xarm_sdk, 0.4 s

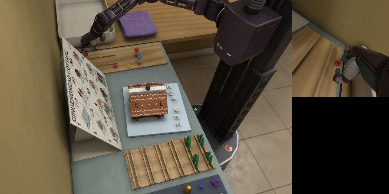R 589 -456 884, 0 2 -100, 88 -48 -1, 17, tips 14 19 90, 14 59 92, 6 37 62, -8 34 56, -18 33 50. Base. Camera 860 510 1750, -35 -51 -79, -86 50 5
arm.set_servo_cartesian([588.7, -456.3, 883.6, -179.3, -1.2, 61.3])
arm.set_gripper_position(176)
arm.move_thumb(14.2, 18.7, 90.4)
arm.move_index(14.2, 59.3, 91.8)
arm.move_middle(5.5, 36.6, 61.8)
arm.move_ring(-8.2, 33.7, 55.7)
arm.move_little(-18.2, 32.6, 49.8)
base.move(0.0, 0.0, 0.0)

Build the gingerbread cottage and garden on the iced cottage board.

arm.set_servo_cartesian([605.3, -469.1, 878.4, -180.0, -0.3, 60.0])
arm.move_thumb(14.3, 18.7, 90.3)
arm.move_middle(5.6, 36.6, 61.9)
arm.move_ring(-8.2, 34.0, 55.3)
arm.move_little(-17.6, 32.6, 49.7)
base.move(-0.1, 0.1, 0.0)
